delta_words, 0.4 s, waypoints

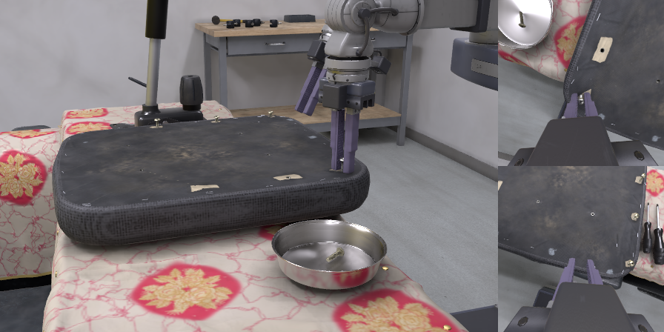R 114 266 1157, -42 88 -22, -47 0 88, 22. L 150 294 874, 0 100 0, -70 0 71, 12. Camera 378, 0 32 95, 100 1 0

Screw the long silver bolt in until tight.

R right 0 L right 0 cw 53 close 2
